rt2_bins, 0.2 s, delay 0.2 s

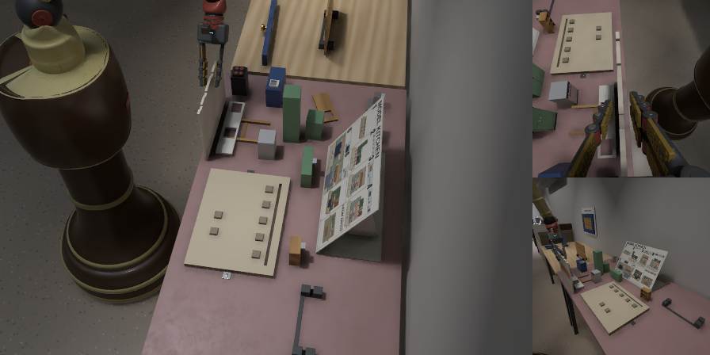R 483 20 221, -12 -57 -81, -98 20 0, 30. Base. Camera 675 -1372 1511, -1 61 -79, 100 -1 -2

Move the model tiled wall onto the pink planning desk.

0 128 127 127 128 128 128 222 128 128 128
